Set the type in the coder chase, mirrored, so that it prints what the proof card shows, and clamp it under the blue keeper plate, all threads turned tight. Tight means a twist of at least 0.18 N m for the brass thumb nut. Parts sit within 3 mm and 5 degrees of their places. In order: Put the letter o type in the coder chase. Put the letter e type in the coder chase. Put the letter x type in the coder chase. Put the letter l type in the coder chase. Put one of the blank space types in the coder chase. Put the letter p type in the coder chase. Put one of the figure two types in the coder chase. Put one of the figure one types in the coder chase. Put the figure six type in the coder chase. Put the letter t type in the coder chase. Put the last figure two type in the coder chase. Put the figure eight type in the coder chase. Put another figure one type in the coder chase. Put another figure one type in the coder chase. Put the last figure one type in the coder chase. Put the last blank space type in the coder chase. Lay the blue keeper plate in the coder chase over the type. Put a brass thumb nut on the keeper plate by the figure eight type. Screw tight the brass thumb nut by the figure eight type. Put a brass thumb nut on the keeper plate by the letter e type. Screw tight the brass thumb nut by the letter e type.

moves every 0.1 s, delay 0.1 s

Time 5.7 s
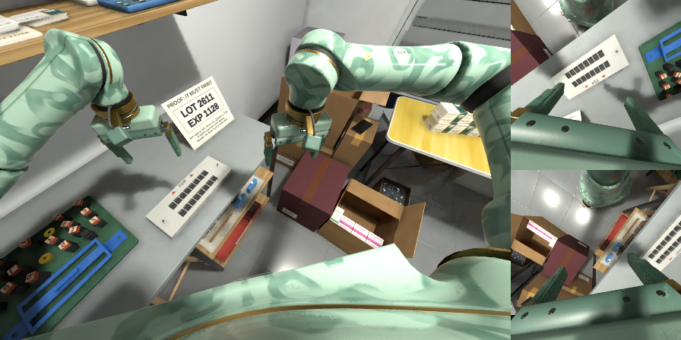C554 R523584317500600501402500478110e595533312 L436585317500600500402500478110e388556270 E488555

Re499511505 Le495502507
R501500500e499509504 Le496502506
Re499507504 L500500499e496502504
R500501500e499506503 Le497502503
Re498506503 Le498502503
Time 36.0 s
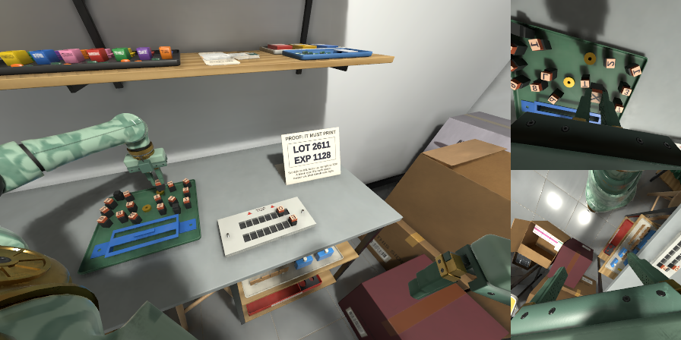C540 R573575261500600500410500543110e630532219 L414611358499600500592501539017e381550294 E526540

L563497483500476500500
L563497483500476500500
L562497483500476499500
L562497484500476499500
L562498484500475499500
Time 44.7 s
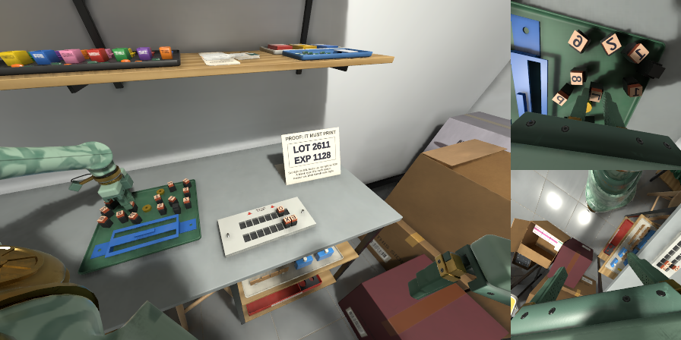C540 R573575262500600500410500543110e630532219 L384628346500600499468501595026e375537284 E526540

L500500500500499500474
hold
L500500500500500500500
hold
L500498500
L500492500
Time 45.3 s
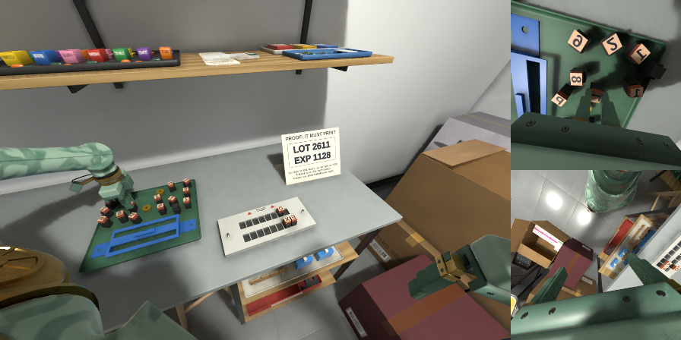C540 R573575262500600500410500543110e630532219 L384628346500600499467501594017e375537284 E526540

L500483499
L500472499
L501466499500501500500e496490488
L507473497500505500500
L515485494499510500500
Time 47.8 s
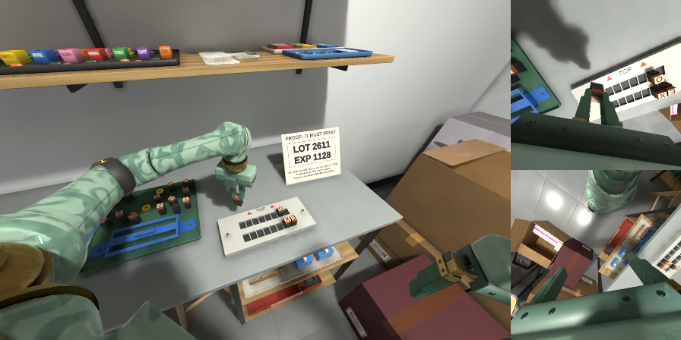C540 R573575261500600500410500543110e630532219 L488610341499600499593501463017e418568320 E526540

L554502503500534499500
L554502503500533499500
L549503501501530499500
L543504500501526499500e545511493
L534504500501521499500e537510492
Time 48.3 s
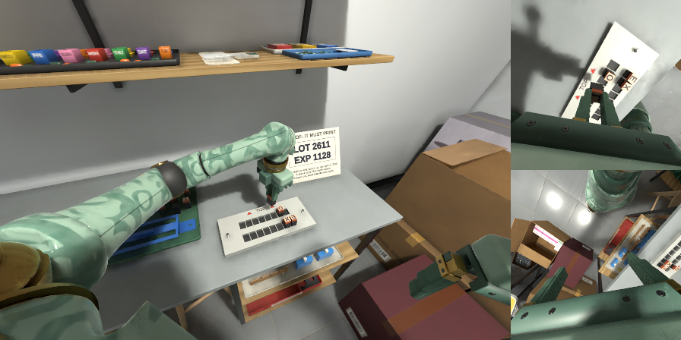C540 R572575261500600500410500543110e630532219 L516611342499600499557500418017e447573323 E526540

L526505500500517500500e529508492
L518506500500512500500
L512507500500508499500
L507504500501504499500
L503501500
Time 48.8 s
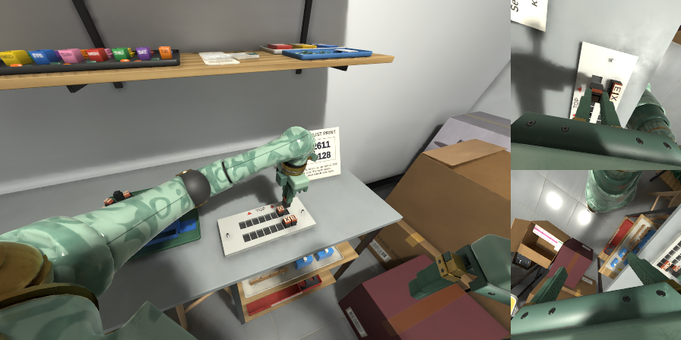C540 R573575261500600500410500543110e630532219 L527614343499600499535500406017e461576320 E526540

L501500500500501500500
hold
hold
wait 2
L500502499
L500506499
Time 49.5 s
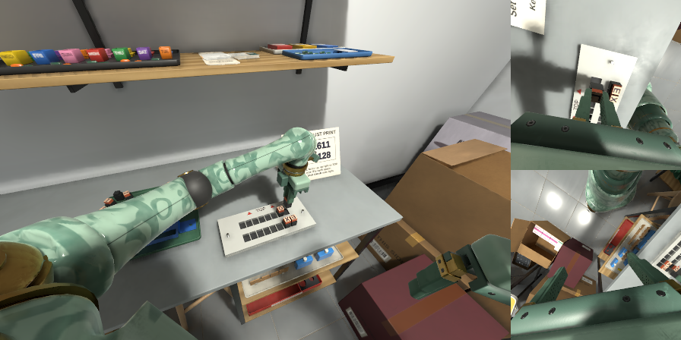C540 R573575261500600500410500543110e630532219 L528614343499600500533500406017e462577319 E526540

L499513500
L499518500
L500518500
L500514499
L500510500
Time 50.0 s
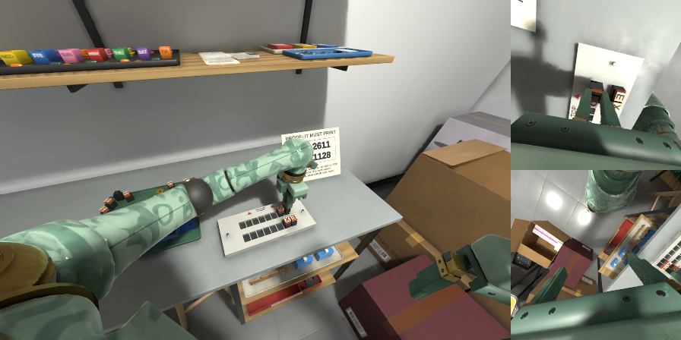C540 R573575261500600500410500543110e630532219 L528622343499600499534500406017e463581317 E526540

L499508500
L500507500
L500507500
L500504499
hold
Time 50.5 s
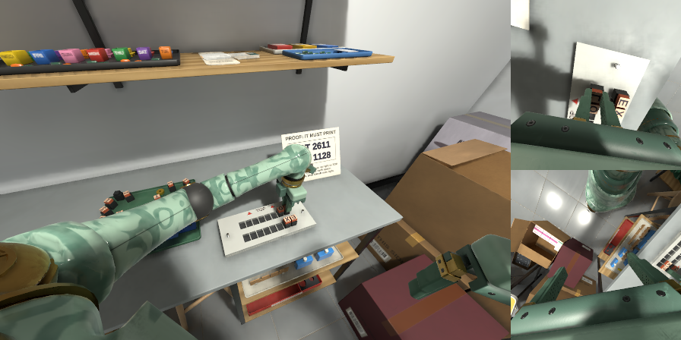C540 R573575261500600500410500543110e630532219 L528626343499600500534500406017e463583315 E526540

hold
hold
L500501500500500500510
L500501500500500500509
hold
hold
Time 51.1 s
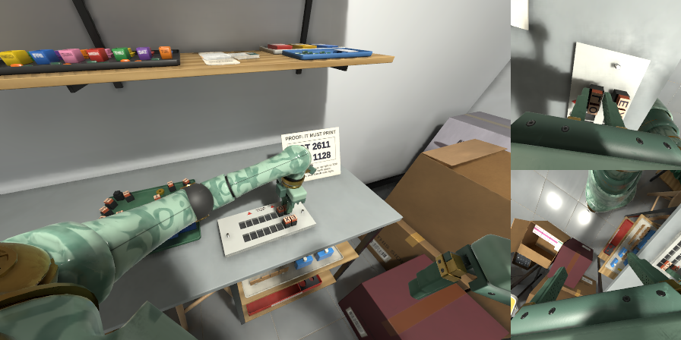C540 R573575261500600500410500543110e630532219 L528627343499600500534500406026e463584315 E526540

L500495499
L500487499
L495483500500499500500
L486485502500497500500
L474489504500494500500
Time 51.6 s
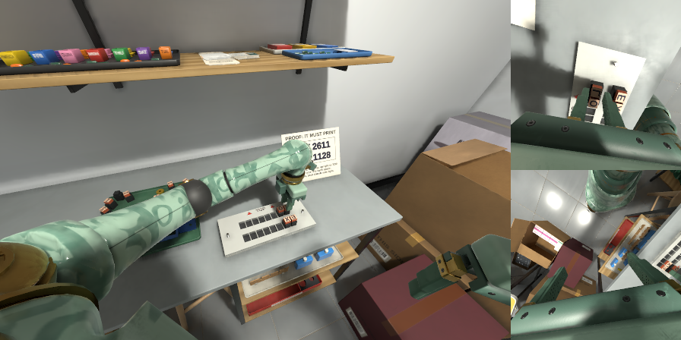C540 R573575261500600500410500543110e630532219 L527622343499600500534500406026e462582317 E526540

L462492505500490500500
L451494507500487500500
L443495508499486500500e448498502
L438495510499485500500e445496498
L436496511499484501500e445494495
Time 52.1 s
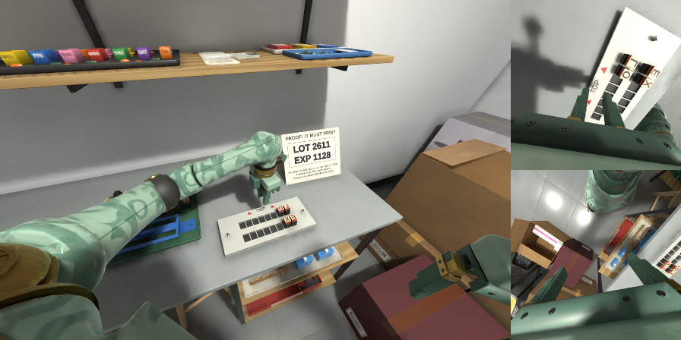C540 R573575261500600500410500543110e630532219 L503618346500600500553500415026e442580319 E526540

L437496511499484501500
L437497511499484500500
L437498512500484500500
L436498512500484501500
L437498511500484501500
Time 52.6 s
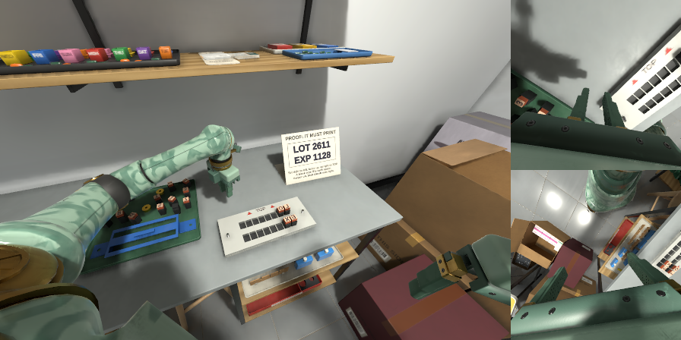C540 R573575261500600500410500543110e630532219 L471616352500600500575500434026e414576314 E526540

L438499511500484500500
L438499511500484500500
L437499511500484500500e468484479
L437499510500484501500
L437501509500485501500
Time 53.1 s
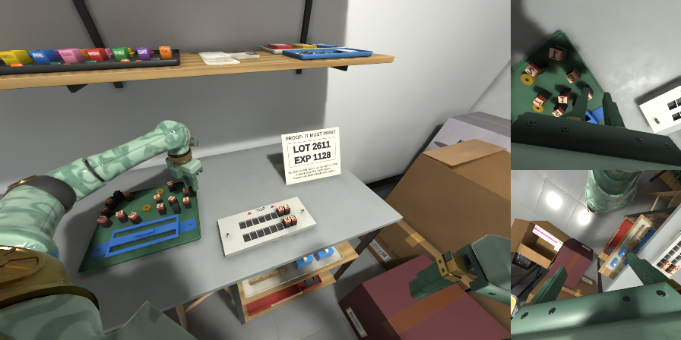C540 R573575261500600500410500543110e630532219 L438616358500600500591500458026e393567303 E526540

L437501508500485500500
L437501507500484500500
L437501506500484500500
L436502505500484500500
L437502503500484501500
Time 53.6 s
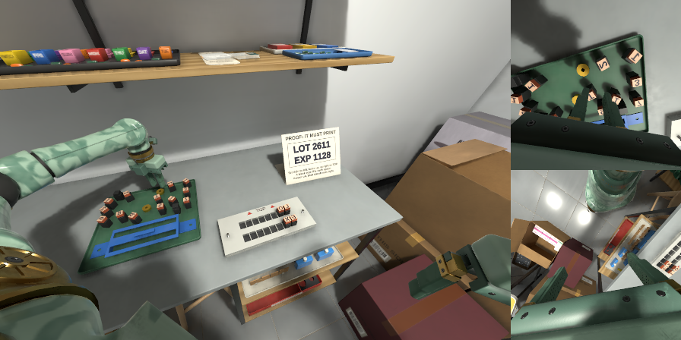C540 R573575261500600500410500543110e630532219 L405617361500600499599499485026e382555294 E526540

L437502501500485501500
L440503500500485501500
L446504499501487500500
L456505497501489500500
L465506497500491501500
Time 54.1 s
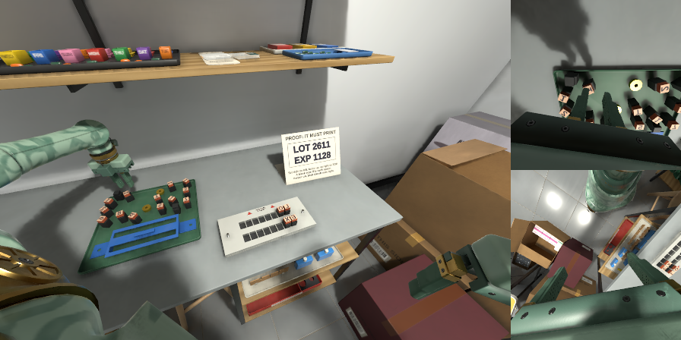C540 R573575261500600500410500543110e630532219 L374619362501600500599499511026e379548291 E526540

L474507498500493501500
L482508498500495501500
L488506498
L494503499500499500500
L497500500500499500500
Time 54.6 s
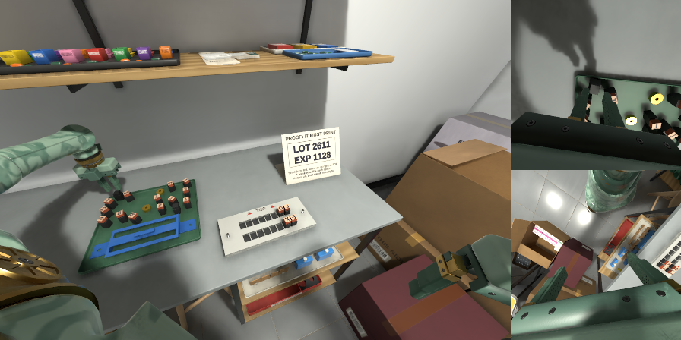C540 R573575261500600500410500543110e630532219 L363622361500600500598500521026e380551292 E526540

hold
hold
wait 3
L500504499
L500509499
L501512499
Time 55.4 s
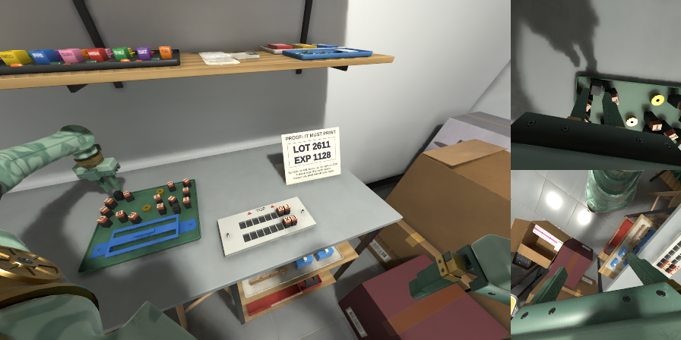C540 R573575261500600500410500543110e630532219 L363622361500600500598500522026e380552292 E526540

L501512500
L500509500
L500505500
L500502500
L500500500500500500474
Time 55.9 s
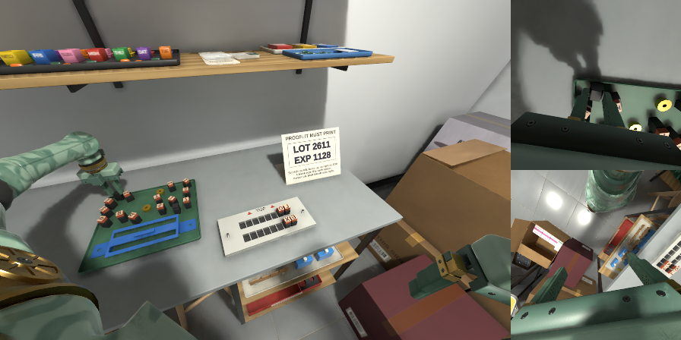C540 R573575261500600500410500543110e630532219 L363628361500600500598500522026e381555293 E526540

hold
hold
L500500499
L500498499
L500492499
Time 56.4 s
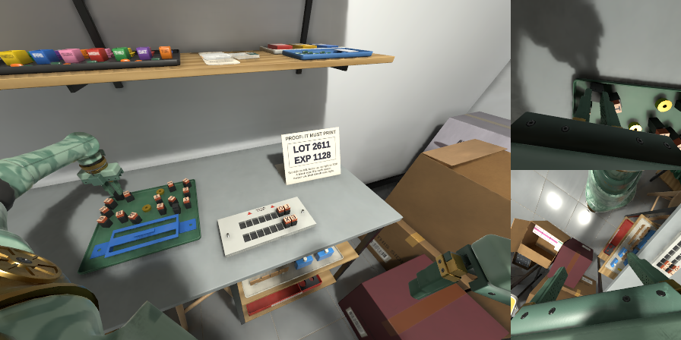C540 R573575261500600500410500543110e630532219 L363628361500600500598500522017e381556293 E526540

L500483500
L500472500
L501465499
L508472499500503500500
L518484500500505500500
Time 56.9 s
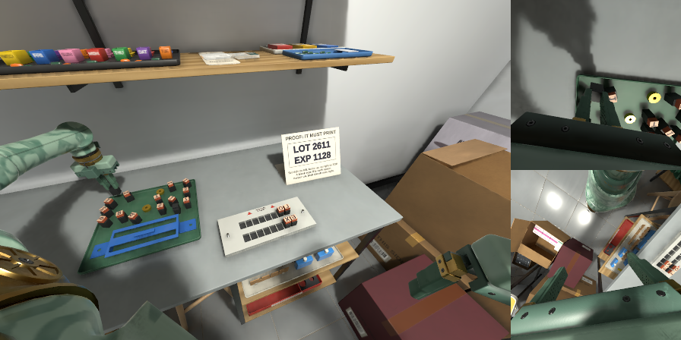C540 R573575261500600500410500543110e630532219 L363618361500600500598500522017e379548291 E526540

L532492501500509500500
L542493501500512500500
L552494500500514499500
L559494498500516499500
L562496496499517499500
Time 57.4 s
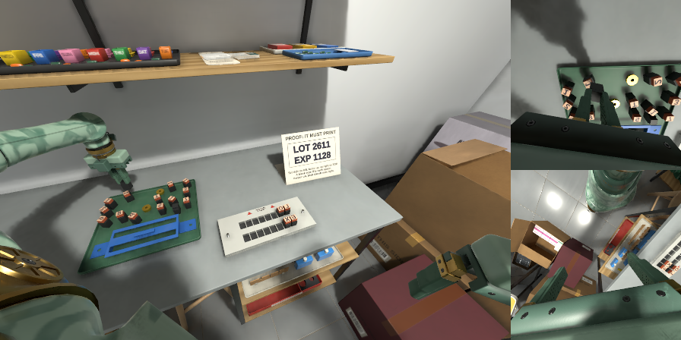C540 R573575261500600500410500543110e630532219 L378612361499600500600501507017e378542290 E526540

L563496494499517499500
L563497493500517499500
L562497491500517500500
L562497489500517500500
L562498488500517499500
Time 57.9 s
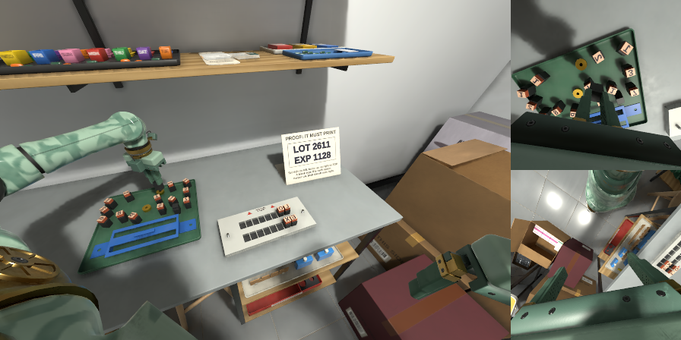C540 R573575261500600500410500543110e630532219 L410611358499600500597501477017e381553294 E526540

L561499487500518499500
L561499486500518500500
L561499486499517500500
L561499485499517500500
L561499485500517499500
